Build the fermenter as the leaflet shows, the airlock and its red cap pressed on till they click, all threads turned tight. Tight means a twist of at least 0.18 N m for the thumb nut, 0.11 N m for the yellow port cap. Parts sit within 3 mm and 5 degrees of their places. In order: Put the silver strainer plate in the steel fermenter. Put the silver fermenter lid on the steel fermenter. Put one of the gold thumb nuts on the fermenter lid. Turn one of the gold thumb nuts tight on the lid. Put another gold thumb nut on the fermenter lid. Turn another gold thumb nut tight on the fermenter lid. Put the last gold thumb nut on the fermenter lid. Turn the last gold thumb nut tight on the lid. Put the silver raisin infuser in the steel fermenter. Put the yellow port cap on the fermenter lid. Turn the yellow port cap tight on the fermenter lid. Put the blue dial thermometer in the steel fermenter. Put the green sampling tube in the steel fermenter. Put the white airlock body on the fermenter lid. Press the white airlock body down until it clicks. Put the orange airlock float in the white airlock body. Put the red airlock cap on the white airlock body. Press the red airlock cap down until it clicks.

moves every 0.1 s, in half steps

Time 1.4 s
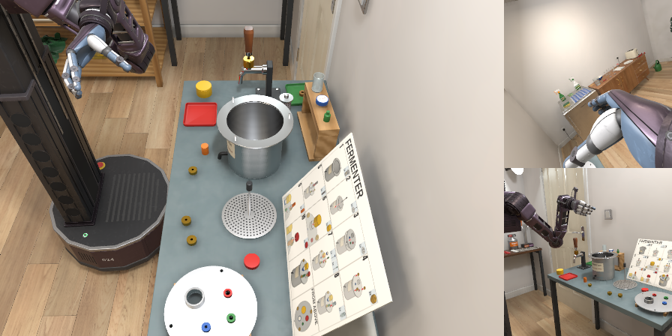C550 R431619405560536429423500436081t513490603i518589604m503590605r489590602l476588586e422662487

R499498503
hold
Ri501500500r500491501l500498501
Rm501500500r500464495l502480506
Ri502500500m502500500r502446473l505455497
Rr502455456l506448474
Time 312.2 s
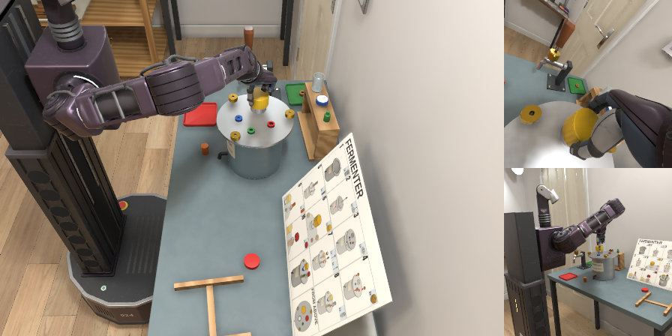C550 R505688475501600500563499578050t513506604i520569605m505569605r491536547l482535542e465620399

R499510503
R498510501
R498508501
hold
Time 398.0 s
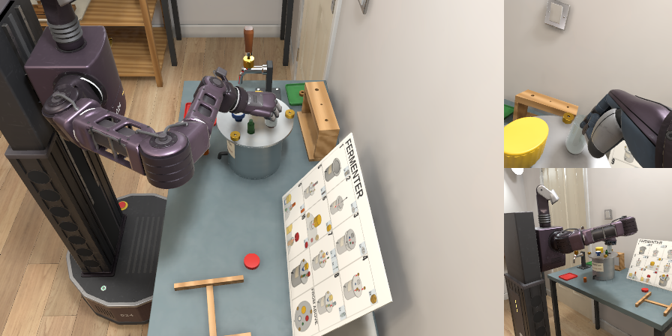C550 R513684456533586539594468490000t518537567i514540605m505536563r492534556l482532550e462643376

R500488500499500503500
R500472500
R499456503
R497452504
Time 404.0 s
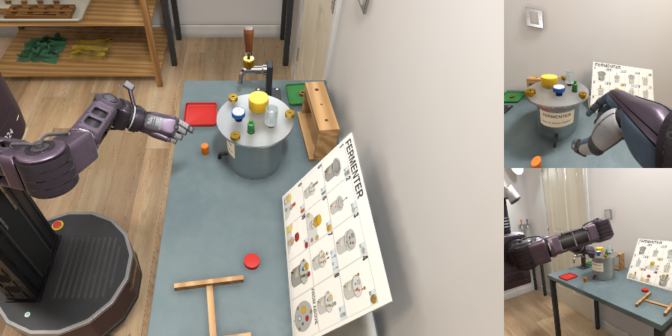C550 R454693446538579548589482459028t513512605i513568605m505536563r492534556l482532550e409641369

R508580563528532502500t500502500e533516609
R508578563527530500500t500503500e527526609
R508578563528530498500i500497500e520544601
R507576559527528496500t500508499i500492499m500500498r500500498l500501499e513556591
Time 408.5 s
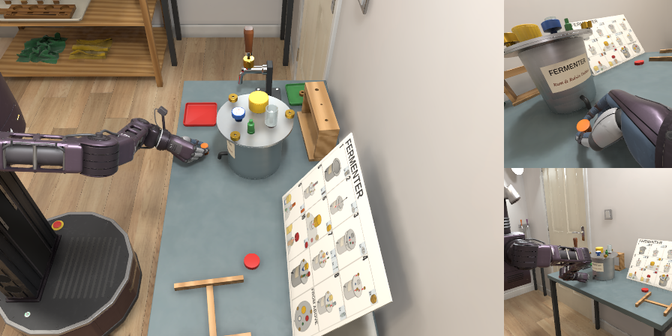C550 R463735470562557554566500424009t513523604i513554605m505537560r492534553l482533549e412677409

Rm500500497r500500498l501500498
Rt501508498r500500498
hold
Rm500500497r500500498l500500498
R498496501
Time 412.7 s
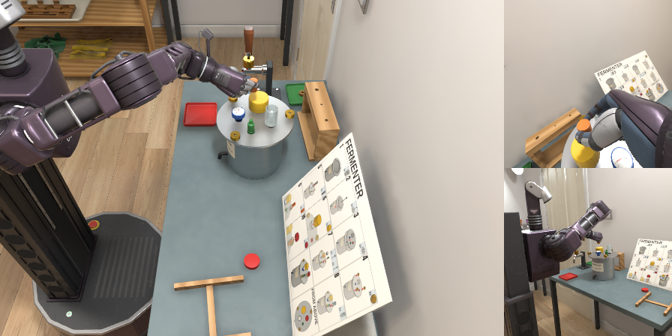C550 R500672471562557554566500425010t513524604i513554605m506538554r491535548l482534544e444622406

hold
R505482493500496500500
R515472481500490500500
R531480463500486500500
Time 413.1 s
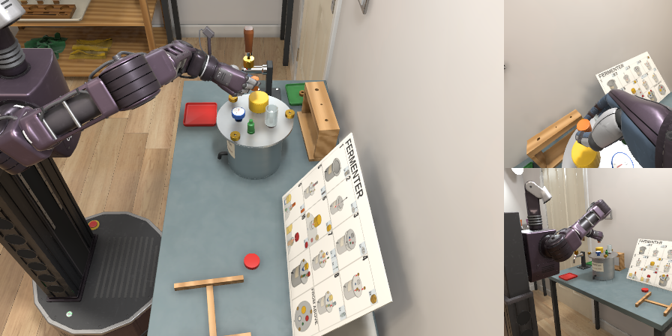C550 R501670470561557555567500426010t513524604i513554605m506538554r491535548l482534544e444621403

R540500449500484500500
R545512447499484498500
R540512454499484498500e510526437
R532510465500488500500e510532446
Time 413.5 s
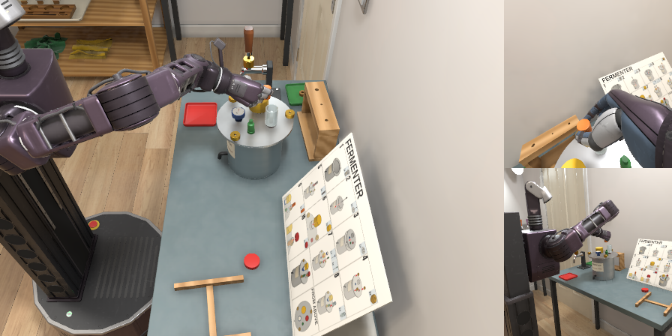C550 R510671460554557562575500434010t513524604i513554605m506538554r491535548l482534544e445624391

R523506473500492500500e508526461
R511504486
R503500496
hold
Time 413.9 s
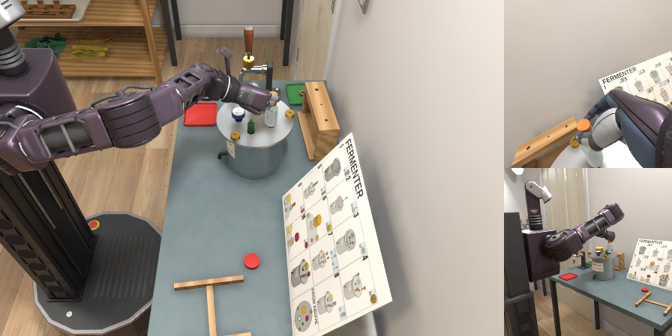C550 R513672456552557564578500437010t513524604i513554605m506538554r491535548l482534544e446627386

hold
hold
R498498501
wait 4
R497500504
hold
hold
R496498502
hold
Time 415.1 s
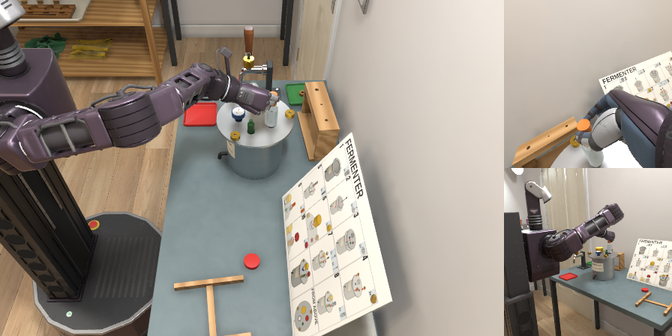C550 R513672457552557564578500437010t513524604i513554605m506538554r491535548l482534544e446627386

hold
R496500502
R496504502
R497508504
R497510504499500498500
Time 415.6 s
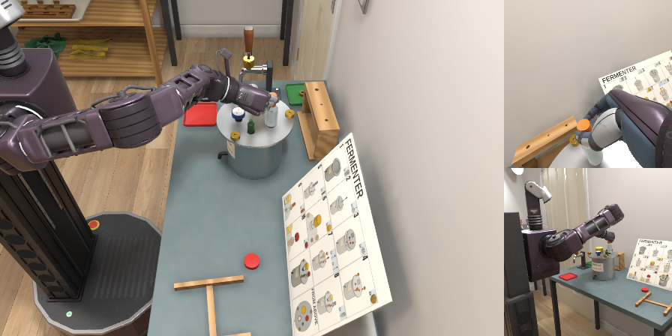C550 R513673457552557564578500437010t513524604i513554605m506538554r491535548l482534544e446627386

R497510504
R496508502
R496508502
R496508502
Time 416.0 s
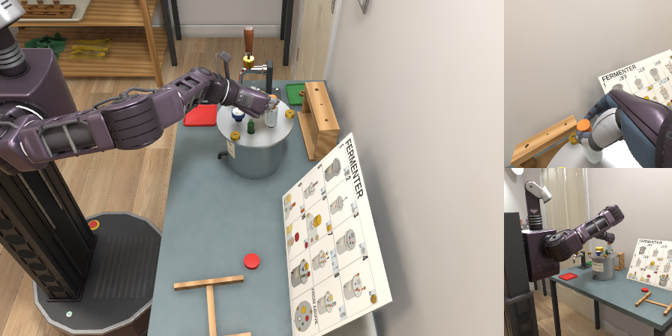C550 R513675457552557563577499437010t513524604i513554605m506538554r491535548l482534544e447629386

R499510503
R499510503
R498510501
R496508502
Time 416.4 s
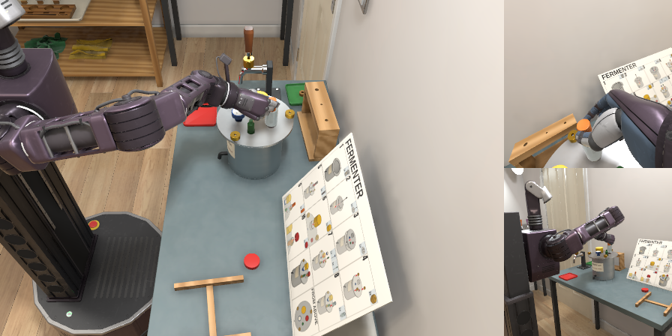C550 R513677457552557563578499437010t513524604i513554605m506538554r491535548l482534544e447630386

R496508502
R497508504
R498510501
R498510501
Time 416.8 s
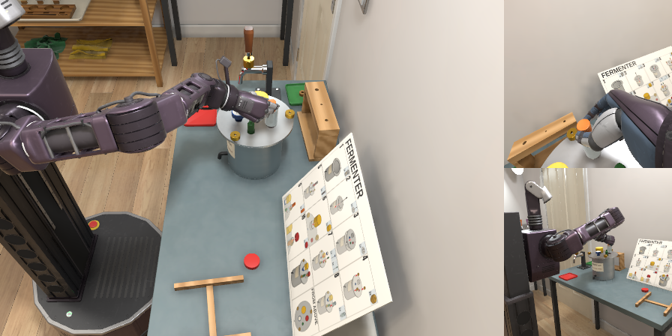C550 R513679457552557563578499437010t513524604i513554605m506538554r491535548l482534544e448631386

R498510501t499508498
R498510501
hold
R497502504
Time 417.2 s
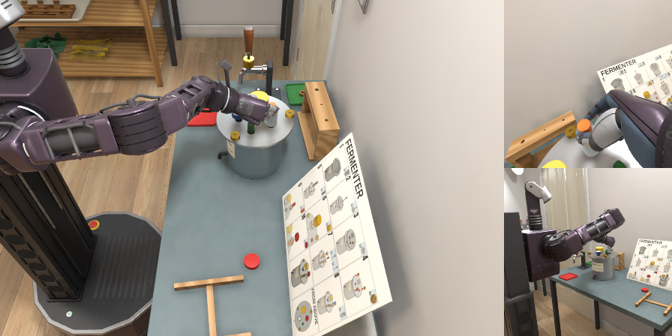C550 R513681457552557563578499437010t512524604i513554605m506538554r491535548l482534544e448633386

R497500504
Rt501507499
hold
Rt501505499i501494499
Rt500502500i500498500
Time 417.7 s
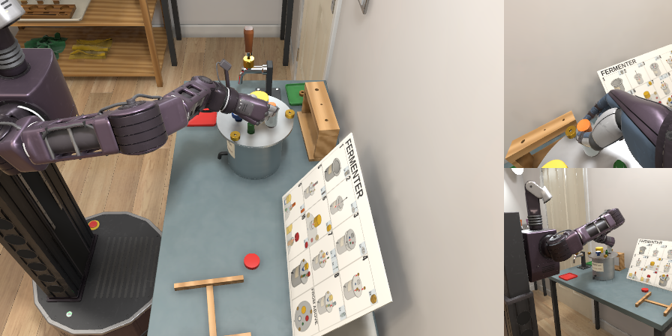C550 R513681457552557563578499437010t512524604i513554605m506538554r491535548l482534544e448633386

Rt500499500i500501500
Rt500497500i500503500
Rt500495500i500506500
Rt500492500i500509500m500500503r500499502l500500501
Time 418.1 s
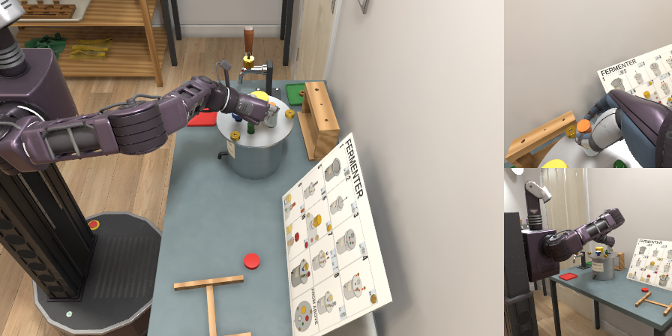C550 R513681457552557563578499437014t512521604i513557605m506538554r491535548l482534544e448633386

Rt501494500i500509500m500499506r501498503l500500503
Ri500504500m500499506r500499505l500499503
Rt501499500m500500505
Ri500499500m500500503l500500501
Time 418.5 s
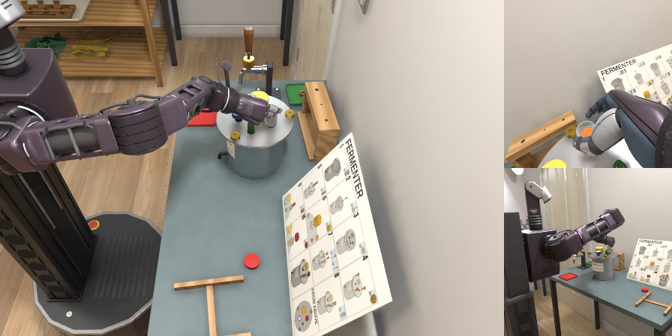C550 R513681457552557563578499437023t512515604i513564605m506537560r491534553l482533547e448633386

R498496501r500500502l500500501
R494484496l500500501
R490472494r500500502l500500501
R488462490m500500501l501500501
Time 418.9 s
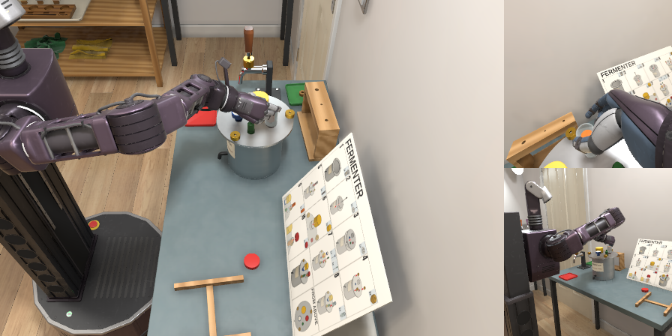C550 R512678456552557563578499437023t513515605i513564605m506537562r491534555l481533548e448631385

R488462490
R489464492
R492474493l500500501
R495484498
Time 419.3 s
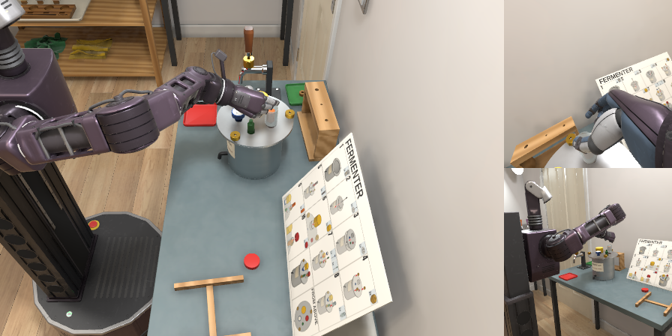C550 R510671454552557563578499437023t513515605i513564605m506537563r491534556l482534549e446627382

Rl500499501
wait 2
R498498501
Rt504502500i500503500
Rt525514498i501516499m499499512r500499504l500500501
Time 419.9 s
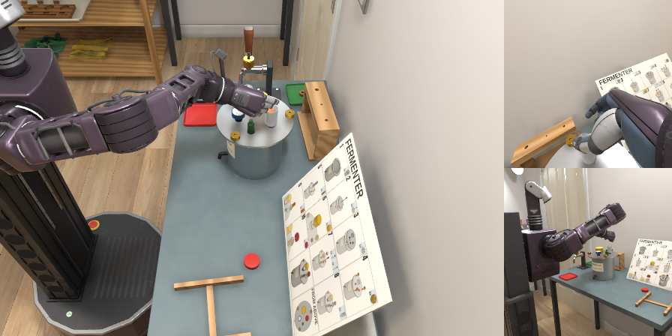C550 R510671454552557563578499437023t513515605i513564605m506537563r491534556l482533550e445626382

Rt541532488i504535493m498524538r499506527l500500512
Rt541549474i506550479m498568538r496540545l493519534
Rt519556463i507538481m499587514r494578530l485555531
Rt493548466i506520486m500569490r495579504l484568510
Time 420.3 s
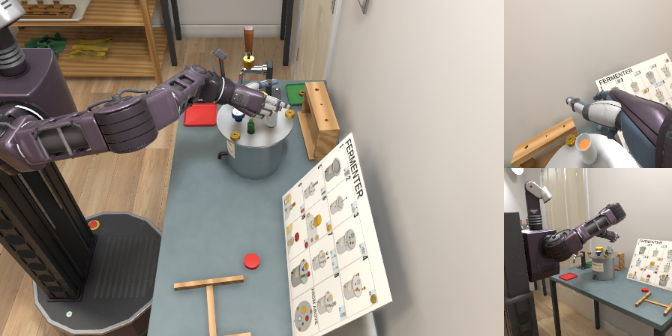C550 R510671454552557563578499437030t562559583i518611590m503593606r488566601l477548583e445626382

Rt486528480i504506494l486553490
Rt491509494i501499501m500507494l495523487
Rt497495505i496484513m500484509r500497502l498504496
Rt496482510i493456522m500444513r502464514l502482511
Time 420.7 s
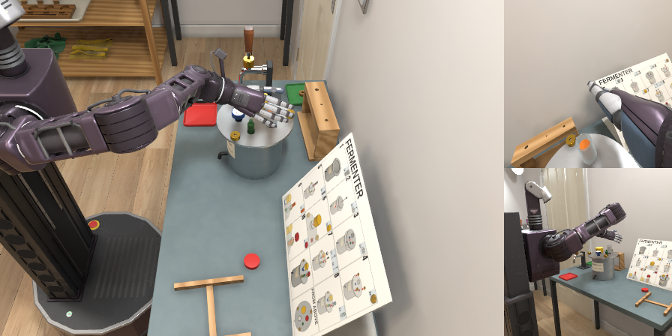C550 R510671454552557563578499437021t549586563i521616586m503623591r486617587l464600574e445626382

Rt487471510i493433518m501419486r504427499l510451510
Rt476463503i497443508m502432465r506426468l516436485
Rt475466495m502465463r505453459l514450468
Rt483478495r503485470l509478468
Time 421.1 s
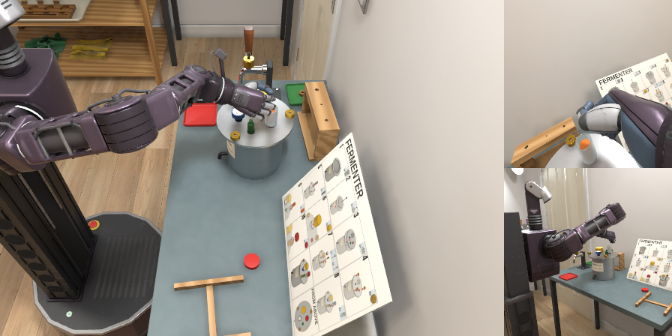C550 R510671454552557563578499437000t528549572i514548607m505538571r491535569l478535568e445626382

Rt490488496i500495499m500498494
Rt497497499m500500495r500499494l501499495
R499502503493498499500t497498499i500495499r500500496l500500496e498492510
R501506506480496501500r500501496l500501497
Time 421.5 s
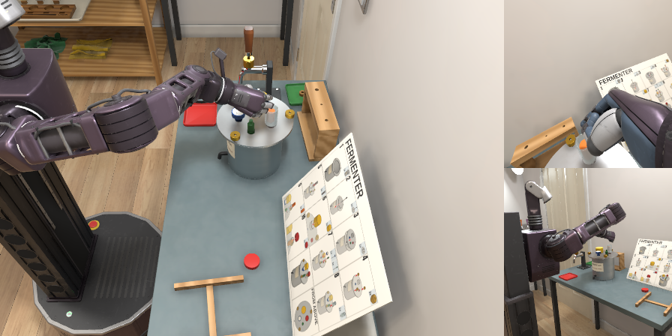C550 R510671454552558563578498437000t519538568i514543605m505537563r492533557l481532552e445626383

R503510512470494503500l500501498
R504512513466494503500e503498530
R503512512463492502500e506504526
R503512510463492502500
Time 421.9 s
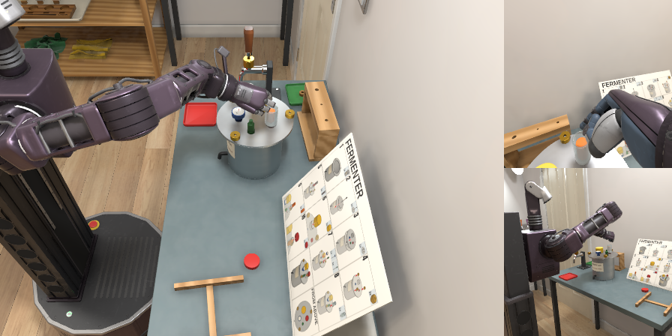C550 R511674455548571551581487442000t517537568i515539604m505537562r492534555l481532550e446625388

R503512510465490501500
R502514513466490499500e506510526
R501512511468490498500e507514519
R502510508475492499500
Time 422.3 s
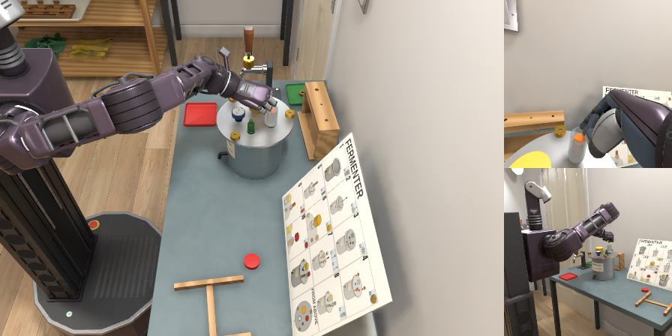C550 R512677457545582536584474453000t517537568i515539604m505537562r492534555l481532550e446626393

R501504506484494499500
hold
R497500504497500499500
R498498501
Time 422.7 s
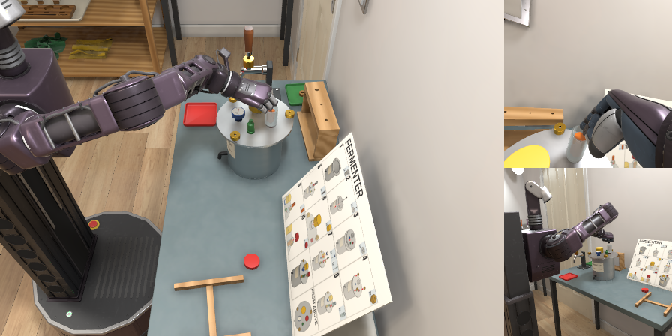C550 R512678457545584531585471457000t517537568i515539604m505537562r492534555l481532550e447626395

hold
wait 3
R500502500
R499506498
R501510497
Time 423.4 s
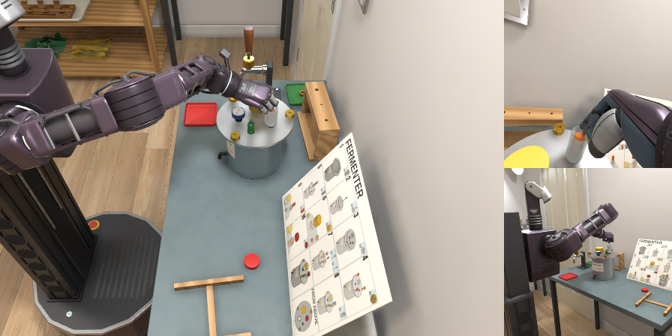C550 R512678457545584531585470456000t517537568i515539604m505537562r492534555l481532550e447626395

R500510500
R498512501
R496512502
R496510502
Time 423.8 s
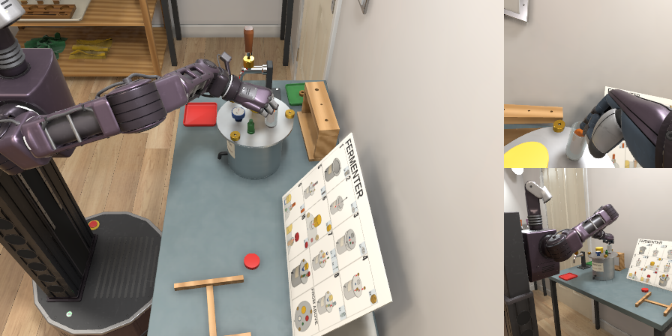C550 R513681456545584531585471456000t517537568i515539604m505537562r492534555l481532550e447628395

R498508501
R498506501
R498504501
R499502503
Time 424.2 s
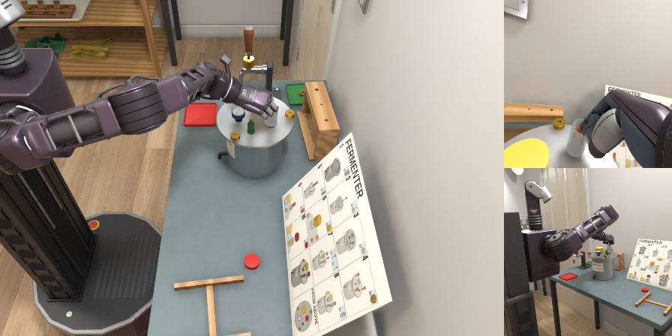C550 R513682456545584531585471456000t517537568i515539604m505537562r492534555l481532550e448628395

R499502503
R498502501
R496502502
hold
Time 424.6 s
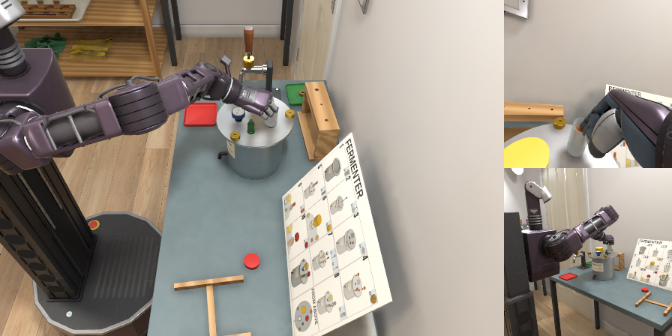C550 R513683456545584531585471456000t517537568i515539604m505537562r492534555l481532550e448629395

hold
R498500501
hold
hold
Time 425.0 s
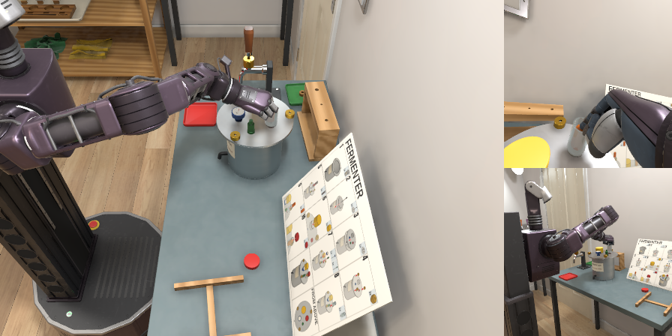C550 R513683457545584531585471456000t517537568i515539604m505537562r492534555l481532550e448629395

hold
Ri500502501
R501500502
R503500501
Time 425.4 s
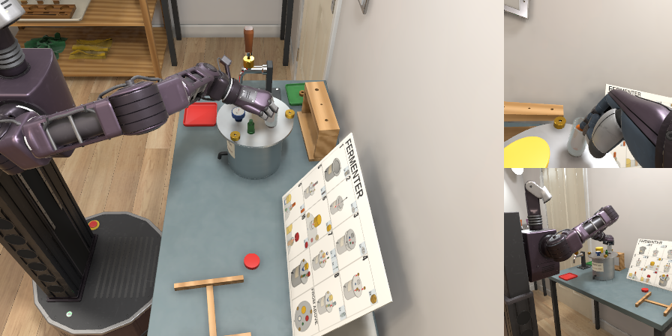C550 R513683456545584531585471456000t517537568i515540605m505537562r492534555l481532550e448629395

R503500501
hold
Ri499501500
Ri499500500
hold
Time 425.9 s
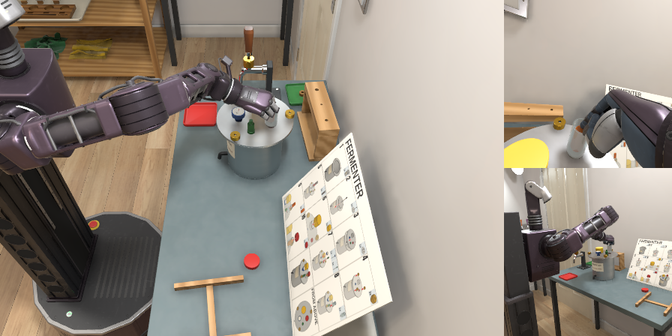C550 R513683456545584531585470456000t517537568i514541605m505537562r492534555l481532550e448629395

Ri500501500
Ri500499500
hold
hold
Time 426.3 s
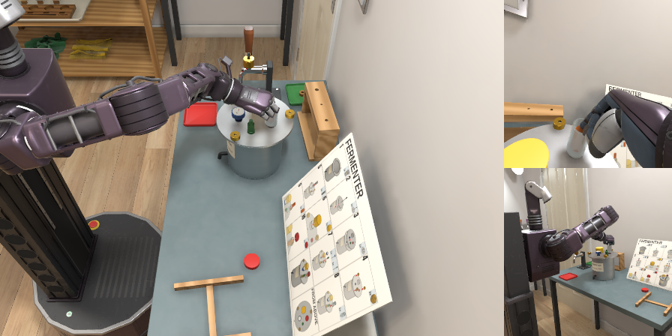C550 R513683456545584531585470456000t517537568i514541605m505537562r492534555l481532550e448629395

hold
hold
hold
hold
hold
Ri500499500
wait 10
Ri500501500
hold
hold
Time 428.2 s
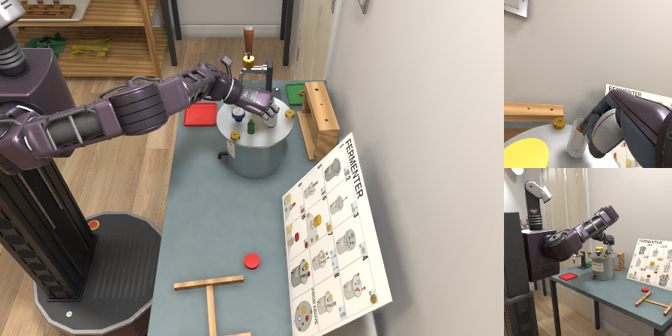C550 R513683456545584531585471456000t517537568i515539604m505537562r492534555l481532550e448629395

Ri499502501
Ri499501500
Ri499503501
hold
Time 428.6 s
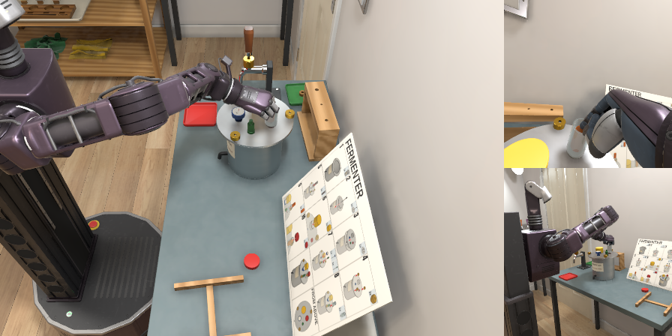C550 R513683456545584531585470456000t517537568i514540604m505537562r492534555l481532550e448629395

Ri499500500
Ri499500500
hold
Ri500499500
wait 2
R501500502
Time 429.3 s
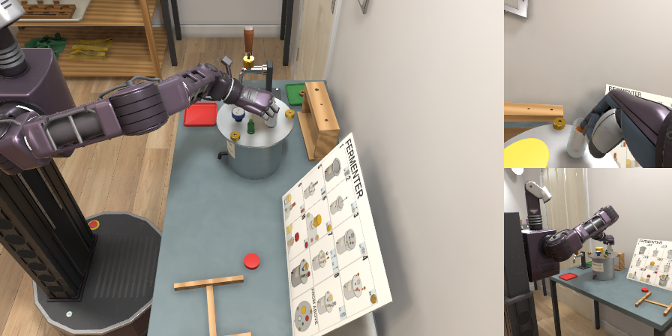C550 R513683456545584531585470456000t517537568i514541605m505537562r492534555l481532550e448629395

hold
R501498502i500499500
R499494503
R499488503
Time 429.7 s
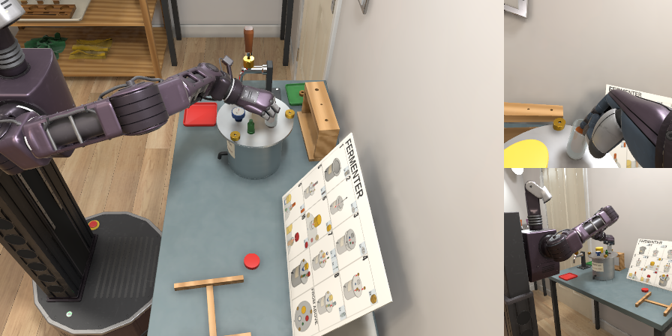C550 R514683456545584531585471456000t517537568i514540605m505537562r492534555l481532550e448629395

R496478502
R496470502
R496466500
R496472502
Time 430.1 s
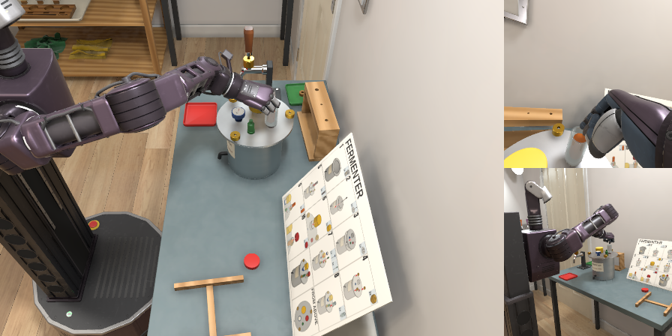C550 R514678456545584531585470456000t517537568i515540604m505537562r492534555l481532550e447626395

R496482502
hold
hold
R498498501
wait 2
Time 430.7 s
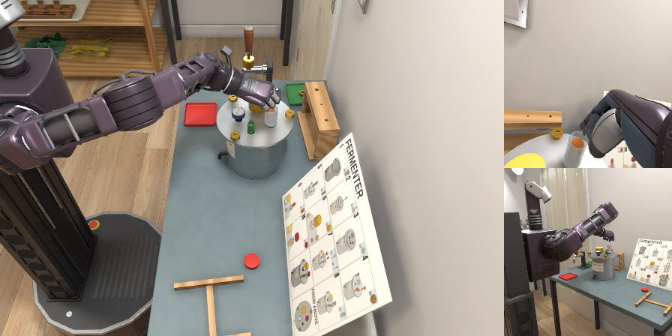C550 R513676456545584531585471456000t517537568i515540604m505537562r492534555l481532550e446625395

Rt500500504i499506502
Rt499496521i498520504
Rt497477535i498537503
Rt496457531i499542498l501500500
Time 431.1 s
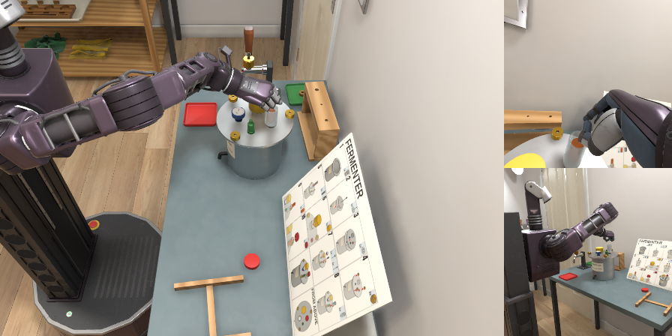C550 R513676456545584531585471456010t515528595i512564608m505537562r492534555l481532550e446625395

Rt497458517i500532496
Rt498470503
hold
hold
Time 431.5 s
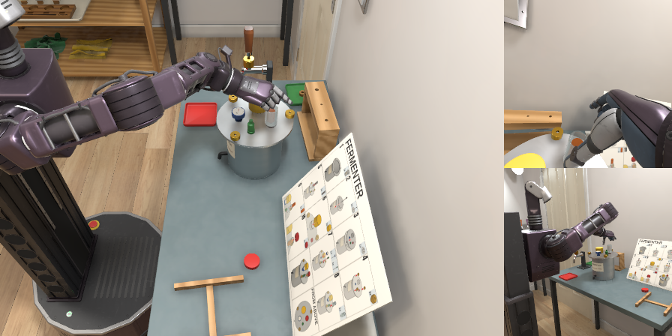C550 R513676456545584531585471456059t513491604i513588604m505537562r492534555l482532550e446625395

R497488488499496503500t500504501i500497501
R494480474498494505500t500515501i500488501
R492498446499490507500t500515501
R487530424500488509500t500512500i500488500
